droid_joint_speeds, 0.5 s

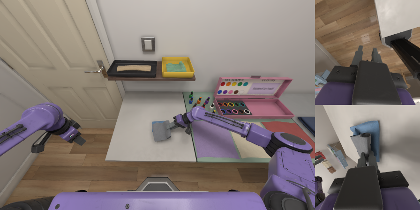R joints 63 52 92 101 -53 -54 38, 462 -78 52, -6 71 -70, 6 -70 -72, 12. L joints 95 104 87 137 -54 -112 40, 326 379 183, 0 1 -100, -50 -87 0, 30. Torso joints 751. Base. Head 0 50. Camera 127 0 683, 64 0 -77, 0 -100 0

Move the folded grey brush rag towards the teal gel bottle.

[-0.08, -0.03, 0.03, -0.09, 0.09, 0.01, -0.16, 0.92, 0.00, 0.00, 0.00, 0.00, 0.00, 0.00, 0.00, 0.69, 0.000, 0.000, 0.000, 0.000, 0.00, 0.00]
